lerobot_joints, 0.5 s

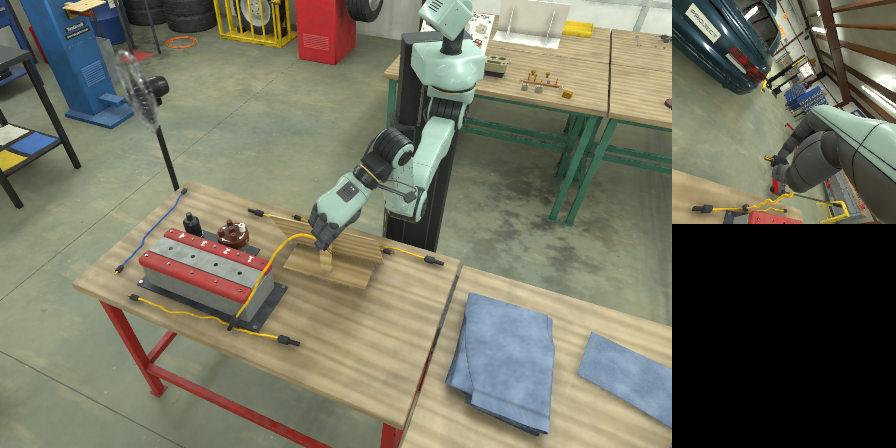R joints 33 72 83 -27 -104 -9, 643 -480 452, -8 -40 -91, 66 -71 25, 3, tips 19 40 148, 21 71 150, 8 54 76, -13 51 68. Torso joints 550. Base. Camera 1383 -544 1186, -73 9 -67, 14 99 -2
{"j1.pos": 32.7, "j2.pos": 71.6, "j3.pos": 83.3, "j4.pos": -27.4, "j5.pos": -103.7, "j6.pos": -9.4, "grip.pos": 3, "thumb_x.pos": 19.2, "thumb_y.pos": 40.5, "thumb_z.pos": 148.3, "index_x.pos": 21.5, "index_y.pos": 71.1, "index_z.pos": 149.9, "middle_x.pos": 8.1, "middle_y.pos": 54.2, "middle_z.pos": 76.0, "ring_x.pos": -13.4, "ring_y.pos": 51.3, "ring_z.pos": 67.7, "t1.pos": 550.0, "forward.pos": 0.0, "left.pos": 0.0, "turn_left.pos": 0.0}

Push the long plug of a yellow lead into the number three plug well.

{"j1.pos": 38.2, "j2.pos": 82.0, "j3.pos": 85.1, "j4.pos": -29.9, "j5.pos": -107.3, "j6.pos": -22.1, "grip.pos": 0, "thumb_x.pos": 23.2, "thumb_y.pos": 70.4, "thumb_z.pos": 136.3, "index_x.pos": 26.8, "index_y.pos": 41.4, "index_z.pos": 136.9, "middle_x.pos": 8.1, "middle_y.pos": 54.2, "middle_z.pos": 75.4, "ring_x.pos": -13.4, "ring_y.pos": 51.8, "ring_z.pos": 67.2, "t1.pos": 550.0, "forward.pos": 0.3, "left.pos": 0.0, "turn_left.pos": 0.0}
